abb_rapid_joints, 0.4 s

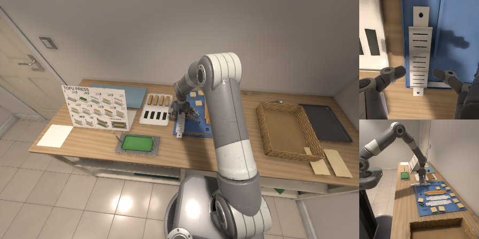R joints -22 48 5 94 -17 44 105, 586 260 67, 0 1 -100, 6 -100 -1, 57, tips 0 -41 165, 30 125 157, 0 39 167, -30 125 157. Torso joints 874. Base. Head 10 55. Camera 11 169 872, 57 10 -82, 17 -99 0
MoveAbsJ [-22.1,48.0,5.3,94.2,-16.5,44.0,104.6], vmax, fine, tool0;
g_MoveTo 56.7;
Set_thumb [0.0,-40.8,164.9];
Set_index [30.3,124.7,156.8];
Set_middle [0.0,39.2,166.6];
Set_ring [-30.3,124.8,156.9];
Set_torso [873.8];
Set_base [0.0,0.0,0.0];
Set_head [9.9,54.9];

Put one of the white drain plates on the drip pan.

MoveAbsJ [-22.7,50.0,4.6,93.8,-16.5,42.2,105.2], vmax, fine, tool0;
g_MoveTo 56.8;
Set_thumb [0.0,-41.0,164.9];
Set_index [30.3,124.8,156.8];
Set_middle [0.0,39.9,166.9];
Set_ring [-30.3,124.2,157.7];
